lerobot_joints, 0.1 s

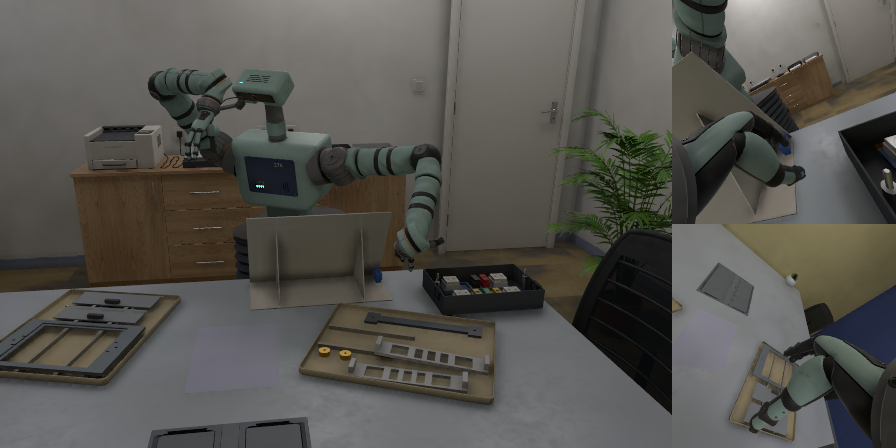R joints 148 47 -94 93 -106 95 -132, 486 4 449, 0 1 -100, 100 0 0, 81, tips 13 -10 103, 18 89 104, 3 90 105. L joints 59 103 -84 93 -97 130 0, 232 509 112, -42 4 -91, 63 73 -26, 21, tips 13 -16 105, 13 -62 105, 5 -37 62. Torso joints 189. Base. Camera 1738 913 742, -88 -37 -31, -38 92 0
{"right_j1.pos": 147.7, "right_j2.pos": 46.7, "right_j3.pos": -94.1, "right_j4.pos": 93.3, "right_j5.pos": -106.3, "right_j6.pos": 94.7, "right_j7.pos": -132.2, "right_grip.pos": 100, "right_thumb_x.pos": 12.6, "right_thumb_y.pos": -10.4, "right_thumb_z.pos": 103.3, "right_index_x.pos": 17.8, "right_index_y.pos": 89.0, "right_index_z.pos": 104.3, "right_middle_x.pos": 3.4, "right_middle_y.pos": 89.6, "right_middle_z.pos": 105.3, "left_j1.pos": 58.7, "left_j2.pos": 103.4, "left_j3.pos": -84.1, "left_j4.pos": 92.7, "left_j5.pos": -97.4, "left_j6.pos": 130.0, "left_j7.pos": -0.3, "left_grip.pos": 26, "left_thumb_x.pos": 12.8, "left_thumb_y.pos": -16.2, "left_thumb_z.pos": 104.6, "left_index_x.pos": 13.0, "left_index_y.pos": -62.2, "left_index_z.pos": 105.3, "left_middle_x.pos": 5.3, "left_middle_y.pos": -36.6, "left_middle_z.pos": 62.3, "t1.pos": 189.2, "forward.pos": 0.0, "left.pos": 0.0, "turn_left.pos": 0.0}

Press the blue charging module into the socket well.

{"right_j1.pos": 147.7, "right_j2.pos": 46.7, "right_j3.pos": -94.1, "right_j4.pos": 93.3, "right_j5.pos": -106.3, "right_j6.pos": 94.7, "right_j7.pos": -132.2, "right_grip.pos": 100, "right_thumb_x.pos": 12.6, "right_thumb_y.pos": -10.3, "right_thumb_z.pos": 103.3, "right_index_x.pos": 17.8, "right_index_y.pos": 89.0, "right_index_z.pos": 104.3, "right_middle_x.pos": 3.4, "right_middle_y.pos": 89.6, "right_middle_z.pos": 105.3, "left_j1.pos": 56.1, "left_j2.pos": 103.2, "left_j3.pos": -83.8, "left_j4.pos": 90.5, "left_j5.pos": -89.3, "left_j6.pos": 126.9, "left_j7.pos": 9.7, "left_grip.pos": 26, "left_thumb_x.pos": 12.9, "left_thumb_y.pos": -15.9, "left_thumb_z.pos": 104.7, "left_index_x.pos": 13.2, "left_index_y.pos": -62.9, "left_index_z.pos": 105.7, "left_middle_x.pos": 4.4, "left_middle_y.pos": -36.7, "left_middle_z.pos": 62.5, "t1.pos": 189.2, "forward.pos": 0.0, "left.pos": -0.1, "turn_left.pos": 0.0}
